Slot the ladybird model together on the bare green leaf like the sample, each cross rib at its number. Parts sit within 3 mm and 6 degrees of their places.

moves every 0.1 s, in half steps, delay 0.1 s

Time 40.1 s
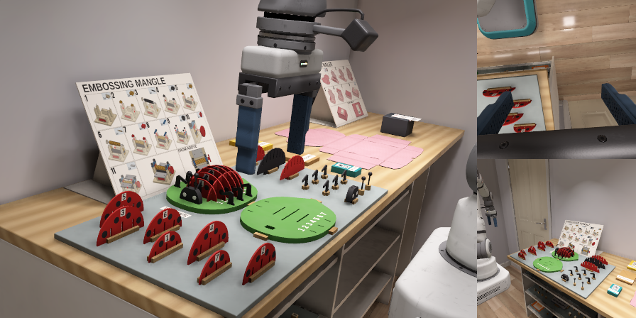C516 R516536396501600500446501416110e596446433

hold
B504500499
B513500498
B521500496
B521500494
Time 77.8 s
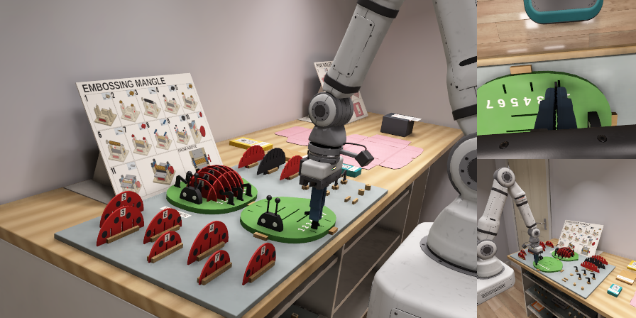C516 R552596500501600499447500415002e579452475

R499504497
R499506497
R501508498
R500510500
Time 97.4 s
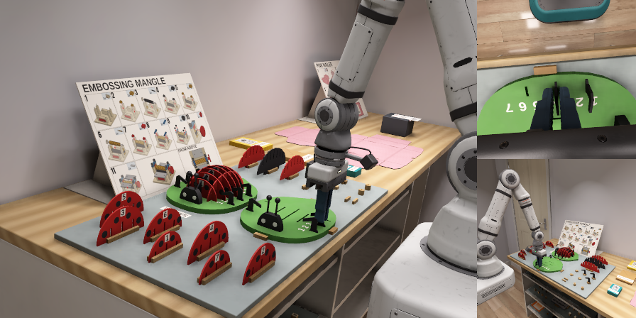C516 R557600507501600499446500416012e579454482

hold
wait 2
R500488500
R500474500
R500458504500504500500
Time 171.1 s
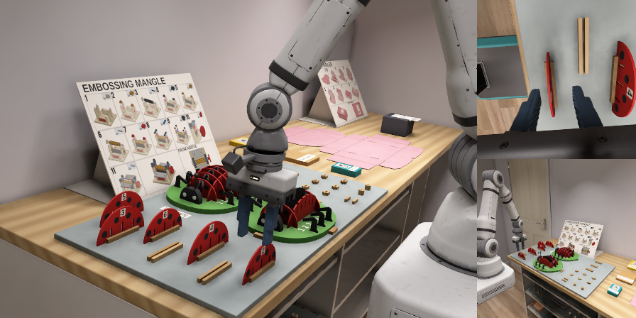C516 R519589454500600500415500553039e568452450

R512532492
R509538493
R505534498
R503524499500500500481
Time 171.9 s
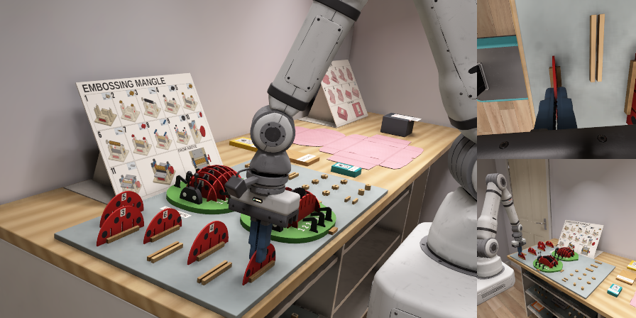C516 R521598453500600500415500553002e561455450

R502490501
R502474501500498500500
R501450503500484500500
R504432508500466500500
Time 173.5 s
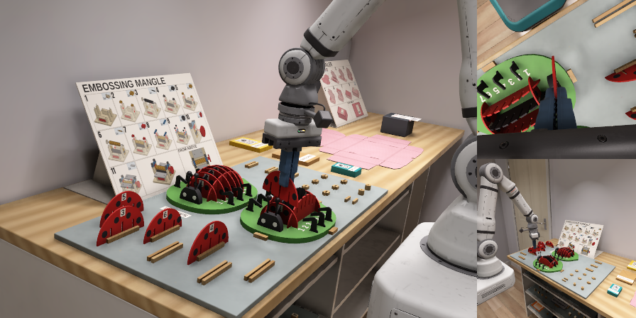C516 R535576494500600499419499442002e586447460

R527508576502448501500
R522512562502458501500
R513514539503472499500
R506516519501484498500
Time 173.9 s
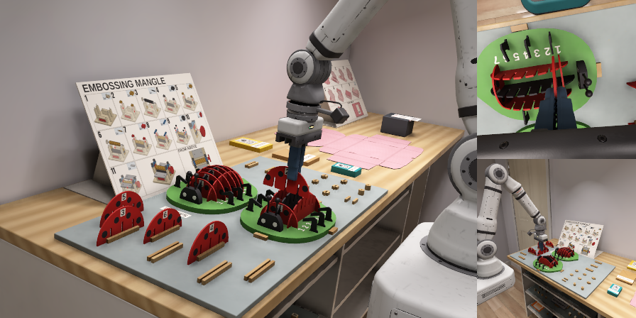C516 R540578508500600499443499418002e585448467

R502512505
R499506502500498500500
hold
hold
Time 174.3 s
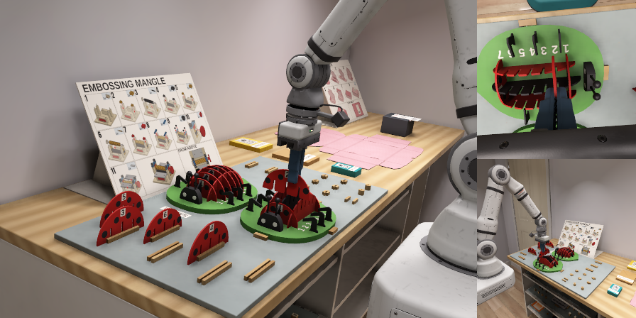C516 R540580510500600500447500415002e584449470

hold
R501502498499502502500
R501506496
R503510499
R502512501
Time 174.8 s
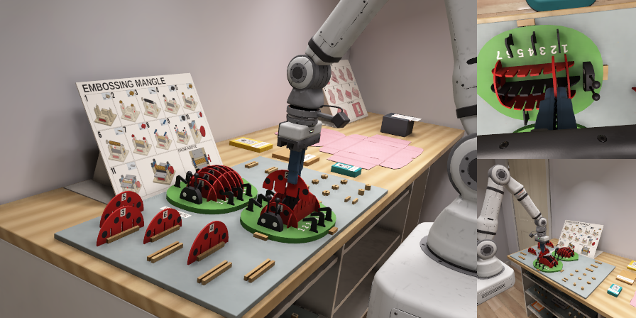C516 R540580509500600499446499416002e584449470

R500512500
R500510500500502500500
R500510500
R500510500
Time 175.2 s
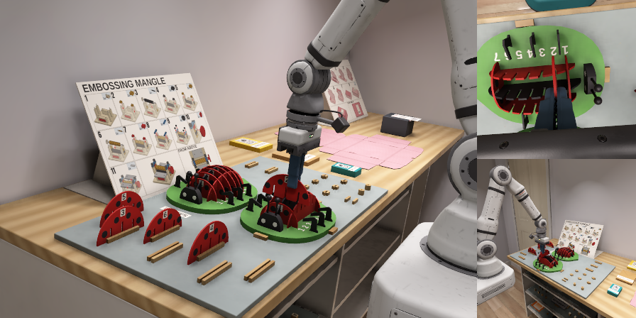C516 R540583509500600499446499416002e582450471

R500512500
R500512500
R500512500
R500510500
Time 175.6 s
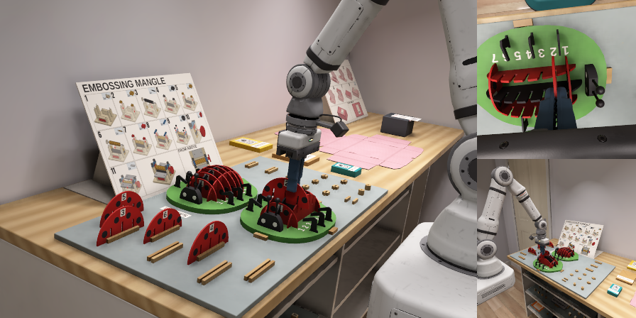C516 R540585509500600499445499416002e581451473

R500510500
R500510500
R500512500
R500512500
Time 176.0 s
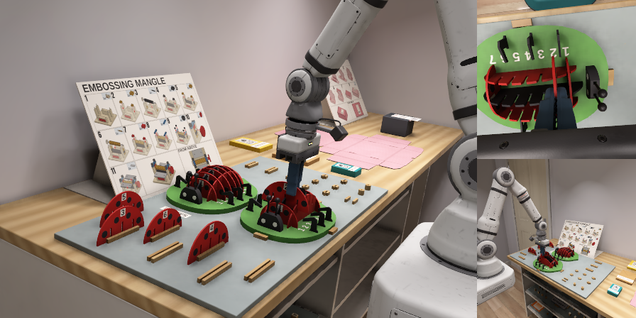C516 R540587509500600499445499416002e579452474

R500512500
R500512500
R500512500
R500512500
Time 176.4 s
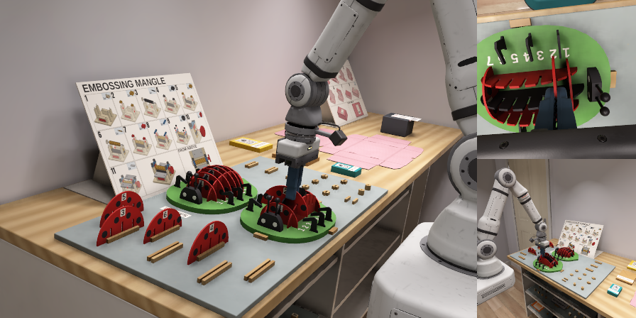C516 R540589509500600499445499416002e578452475

R500510500
R500510500
R500512500
R500512500
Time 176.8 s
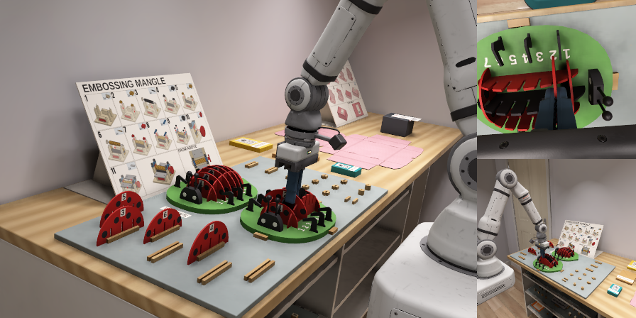C516 R540591509500600499445499416002e576453477

R500512500
R500512500
R500512500
R500510500
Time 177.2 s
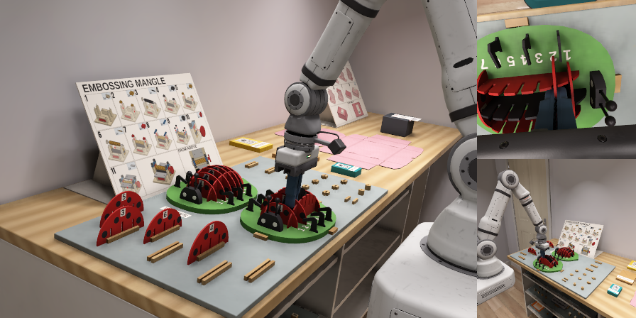C516 R540594509500600499445499416002e575454478

R500506500
R500504500
hold
hold
R500502500500500500511
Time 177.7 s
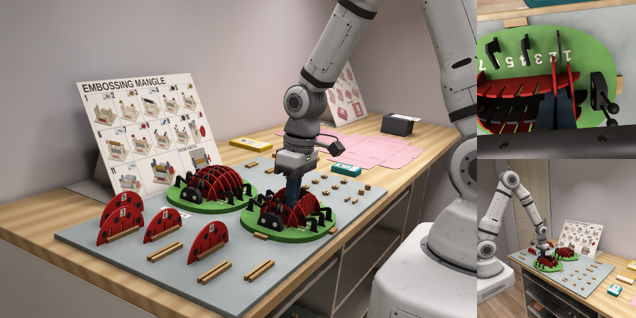C516 R540595509500600499445499416002e574455479

R500500500
hold
hold
hold
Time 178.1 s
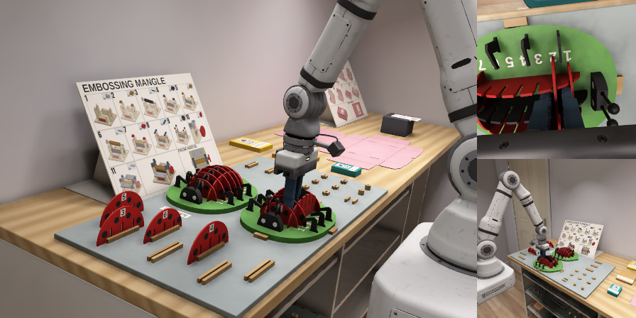C516 R540595509500600499445499416013e574455479

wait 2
R500488500
R500472500
R500456500
R497448497500502500500
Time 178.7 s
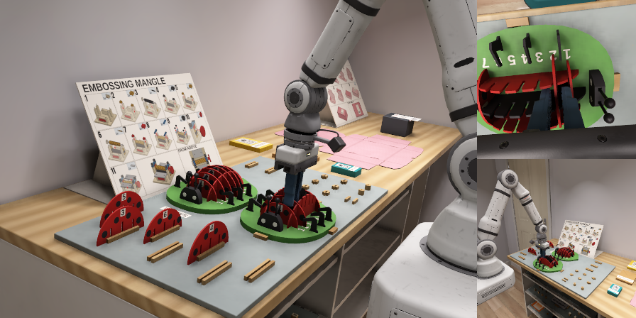C516 R540591509500600499445499416013e576454477

R478458492500514500500
R455476483500528500526
R432490477500544500500
R417494471500552500500
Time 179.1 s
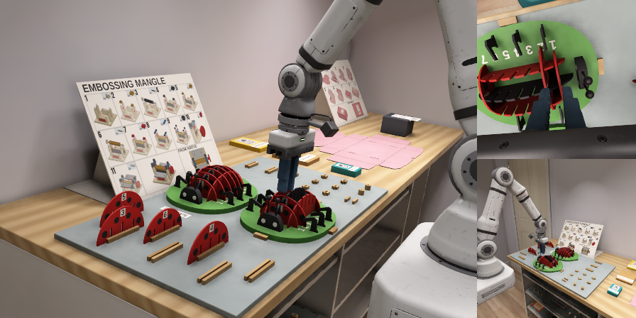C516 R534584507500600499435500424019e579451472

R408494466500558500500
R406496465500558500500
R406498465499560502500
R408500466499560502500
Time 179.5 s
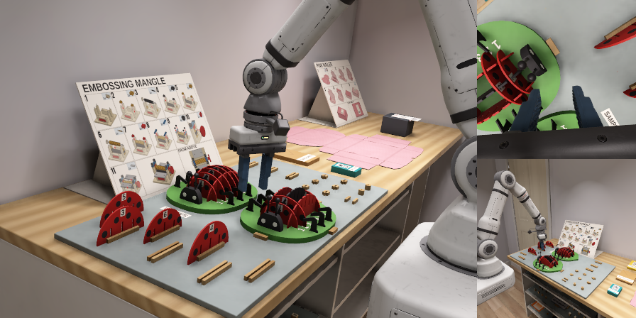C516 R516583500501600500410501456039e570454470

R408500466497560501500
R408500467498558499500
R408502467500558500500
R408504466500558500500
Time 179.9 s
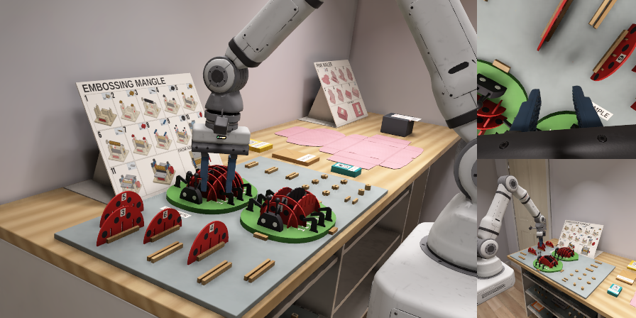C516 R497583493501600500400501496039e560459468

R409506464499558502500
R412510467499556502500
R423516471499550502500
R438520477500542500500
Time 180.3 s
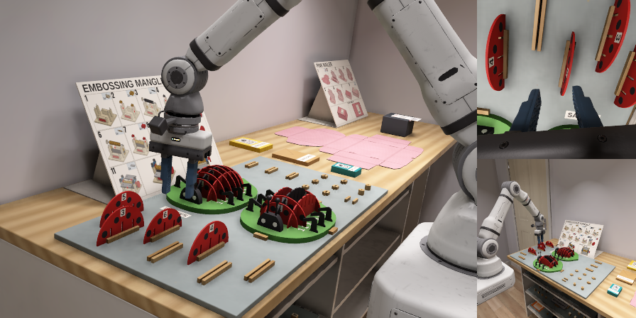C516 R479585487501600500406501535039e548466466

R461520485500530500500
R479518494499520502500
R493510497499510502500
R498504499
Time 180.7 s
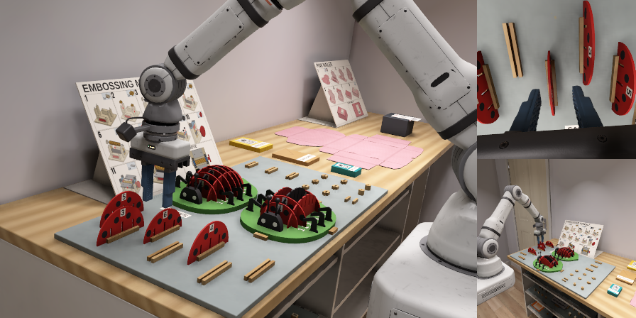C516 R471589484501600500415501553039e541472465

hold
hold
R506508496500500500480
R511518493
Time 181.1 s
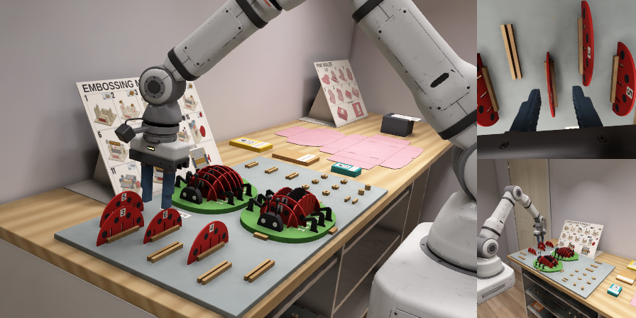C516 R471589484501600500415501553039e541472465

R512530492
R508536495
R505534498
R503524499500500500481
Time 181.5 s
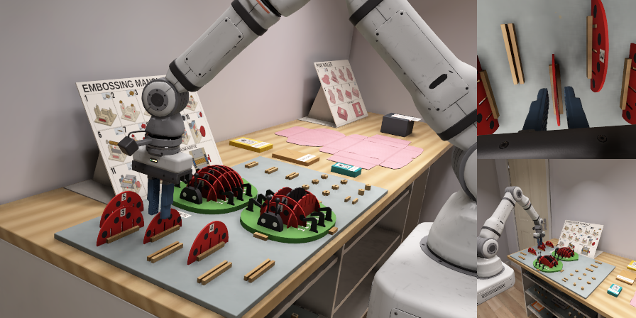C516 R473595482501600500415501553019e540473465

R502512501
R500504500
hold
hold
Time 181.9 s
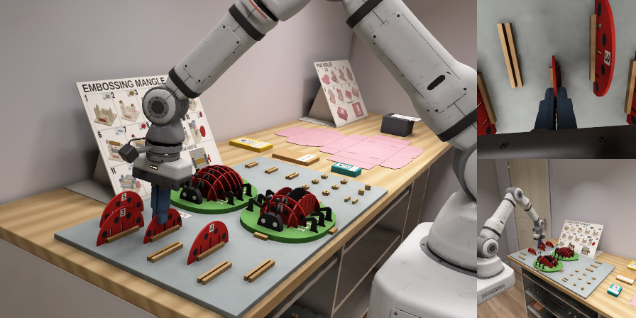C516 R473598482501600500416501554002e538475465

R500490500
R502476501500498500500
R506452502500488500500
R513434505500476500500
R532426516500464500500
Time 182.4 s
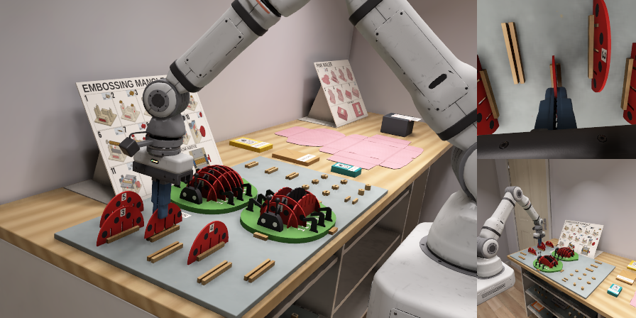C516 R474593483501600500414501551002e541472465

R553428530500456500500
R577440544500450500500
R595452555500446500500
R605468561500442500500
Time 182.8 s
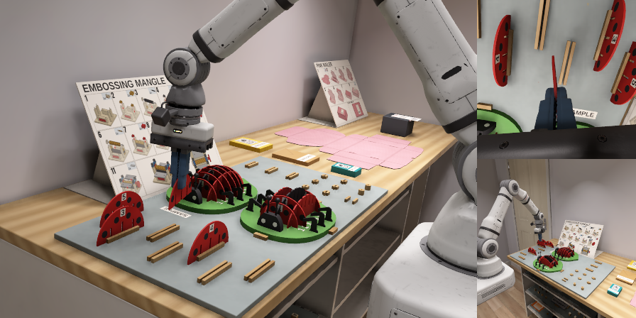C516 R483579488500600500403500524002e553462465

R609478562501442498500
R611488563501442498500
R611494563503442499500
R613498564503442499500
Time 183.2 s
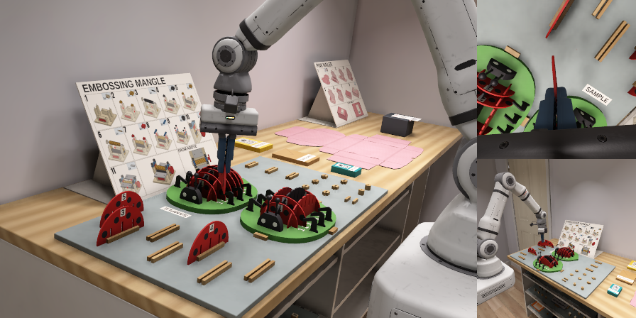C516 R505574500500600499401500484002e568455468

R613502564501440498500
R611504563501442498500
R609506562501442498500
R600508557501448498500
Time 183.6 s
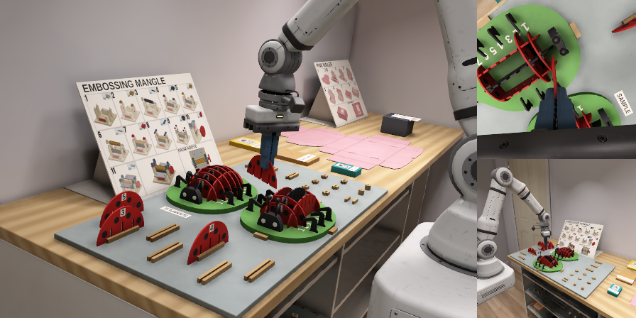C516 R528574513500600499416499446002e579451471

R590510551501454498500
R572514542501462498500
R554516533501470498500
R533518521501480498500
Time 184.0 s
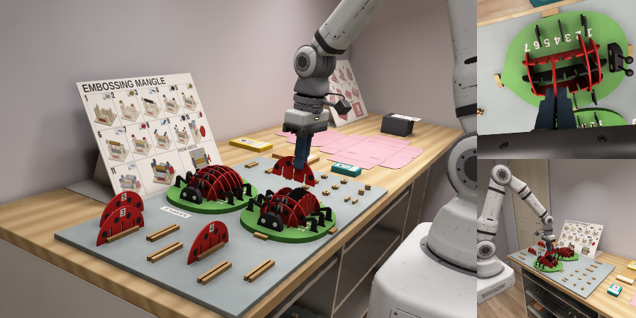C516 R546576524500600499438499421002e586450474

R515518510500488500500
R505512504502494501500
hold
hold
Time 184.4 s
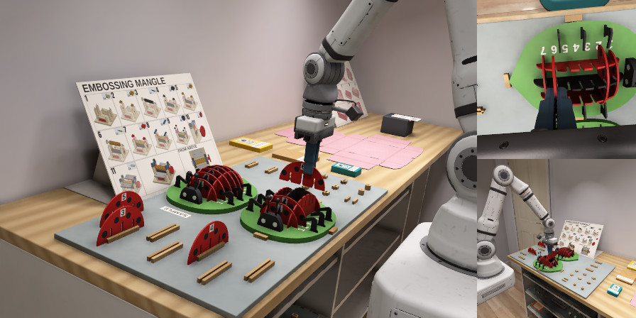C516 R551580526500600499447500415002e587451477

hold
R501502498
R501506498497504501500
R501508498
R500510500
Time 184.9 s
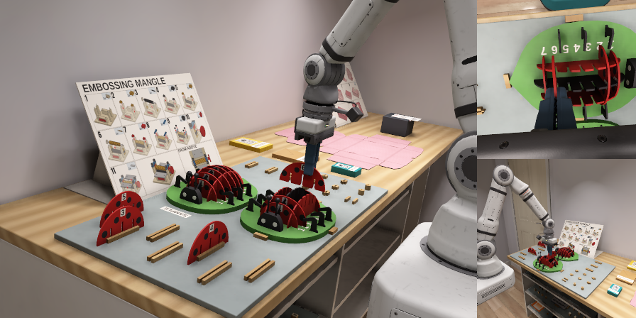C516 R551580526500600499446499416002e586451478

R500510500
R500510500
R500510500
R501512498
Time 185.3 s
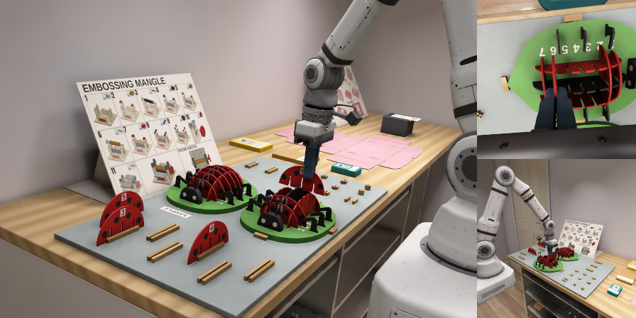C516 R551582526500600499445499416002e585451479

R501512498
R500512500
R500512500
R500512500
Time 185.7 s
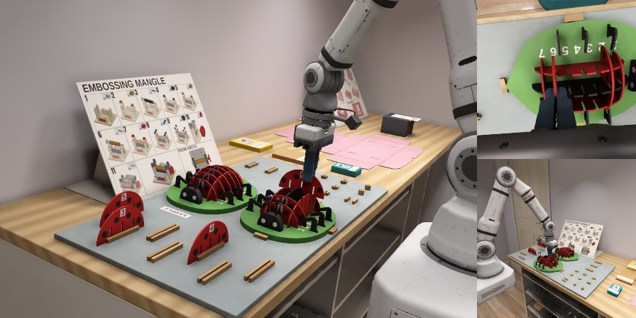C516 R551584526500600499445499416002e584452480

R500512500
R500512500
R500512500
R500514500
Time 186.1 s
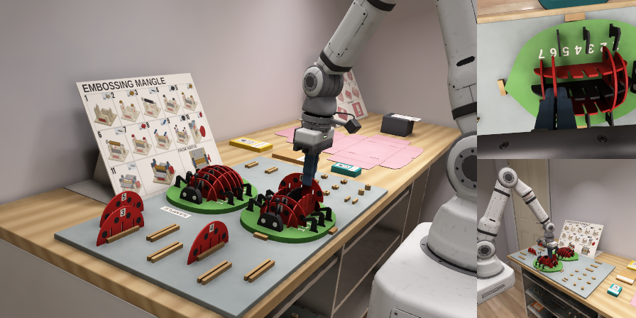C516 R551586526500600499445499416002e583453482

R500514500
R500512500
R500512500
R500512500
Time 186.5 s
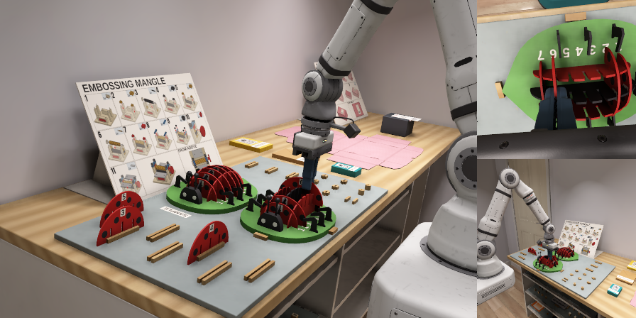C516 R551589526500600499445499416002e582454483

R498512499
R498512499
R500512500
R500514500
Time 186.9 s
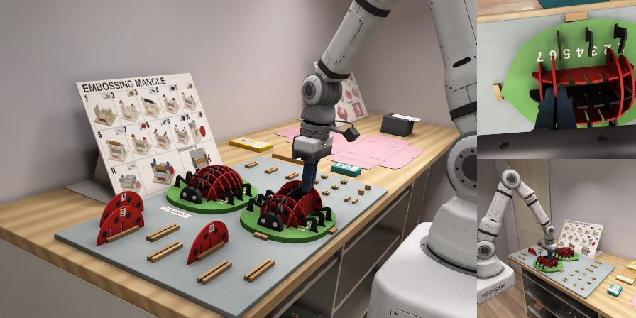C516 R551591526500600499445499416002e581455485

R499514502
R498512499
R498512499
R500512500
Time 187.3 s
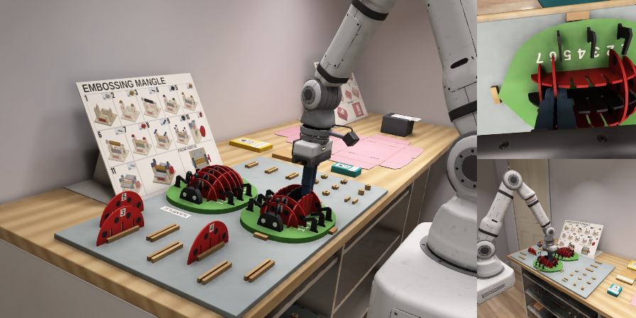C516 R551593526500600499445499416002e580456486

R500510500
R500506500
hold
hold
